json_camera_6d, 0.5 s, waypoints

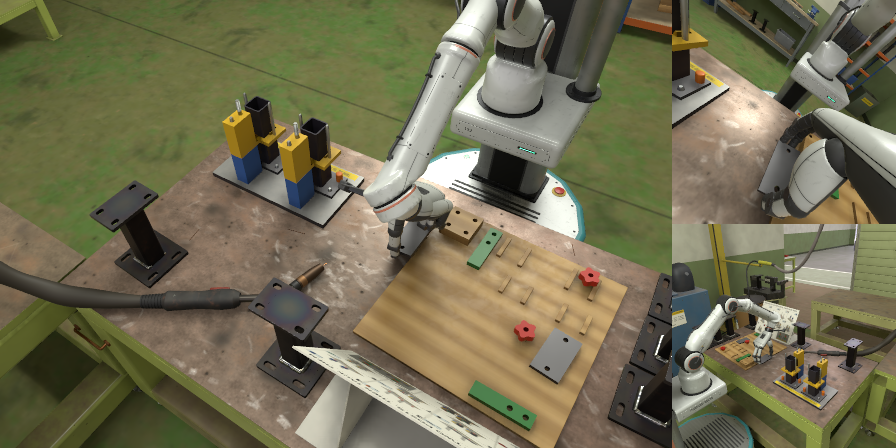R 166 22 1211, 3 65 76, 58 -63 52, 98, tips 22 8 177, 34 127 178, 9 127 178, -15 61 79, -31 60 72. Base. Camera 981, -5 -65 -76
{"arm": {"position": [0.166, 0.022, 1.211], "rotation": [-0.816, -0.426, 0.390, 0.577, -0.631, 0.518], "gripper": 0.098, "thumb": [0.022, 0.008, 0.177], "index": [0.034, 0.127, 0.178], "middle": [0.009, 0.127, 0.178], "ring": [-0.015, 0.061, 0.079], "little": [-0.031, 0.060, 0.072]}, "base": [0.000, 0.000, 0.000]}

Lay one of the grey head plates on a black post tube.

{"arm": {"position": [0.082, -0.129, 1.165], "rotation": [-0.999, -0.030, -0.016, 0.012, -0.753, 0.657], "gripper": 0.084, "thumb": [0.023, 0.045, 0.173], "index": [0.032, 0.108, 0.178], "middle": [0.009, 0.110, 0.176], "ring": [-0.015, 0.062, 0.079], "little": [-0.031, 0.060, 0.072]}, "base": [0.000, 0.000, 0.000]}
